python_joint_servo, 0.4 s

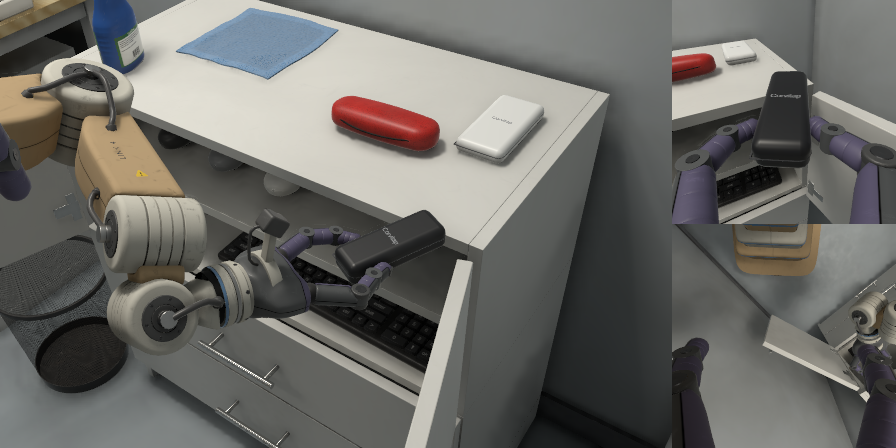R joints 158 -19 -126 50 50 104 -165, 278 55 1127, 0 0 -100, 0 100 0, 126, tips 0 -74 146, 0 74 147. L joints 68 49 -87 124 -51 -103 -123, 503 349 824, 89 40 -23, 40 -92 -2, 38, tips 0 27 145, 0 -27 146. Torso joints 342. Camera 410 -196 1340, 9 76 -65, 99 -16 -5
right.servo_j([2.761, -0.332, -2.205, 0.871, 0.880, 1.822, -2.885])
right.gripper.move(0.126)
right.move_thumb(0.000, -0.074, 0.146)
right.move_index(0.000, 0.074, 0.147)
left.servo_j([1.192, 0.861, -1.518, 2.165, -0.890, -1.790, -2.148])
left.gripper.move(0.038)
left.move_thumb(0.000, 0.027, 0.145)
left.move_index(0.000, -0.027, 0.146)
torso.move(0.342)

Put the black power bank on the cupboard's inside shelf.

right.servo_j([2.761, -0.331, -2.206, 0.871, 0.880, 1.822, -2.885])
left.servo_j([1.106, 1.012, -1.583, 2.224, -0.892, -1.739, -2.013])
left.gripper.move(0.023)
left.move_thumb(0.000, -0.003, 0.133)
left.move_index(0.000, 0.017, 0.124)
